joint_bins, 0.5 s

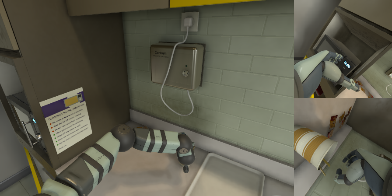R joints 95 46 -74 70 -57 64 -58, 341 -799 147, 28 -89 -37, 96 28 5, 14, tips 14 21 91, 14 58 92, 6 36 62, -9 34 55. L joints 124 52 38 105 -28 -6 15, 564 93 347, -1 -100 -1, -100 1 4, 81, tips 13 10 103, 18 -89 104, 3 -89 105, -11 -90 102. Torso joints 791. Camera -195 -344 707, 83 -37 -43, -42 -90 -4

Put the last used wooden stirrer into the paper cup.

154 120 58 138 38 92 125 127 127 117 134 127 139 133 128 128 128 128 128 128 128 128 128 128 128 128 128 255 128 128 128 128 128 128 128 128 128 128 128 128 129
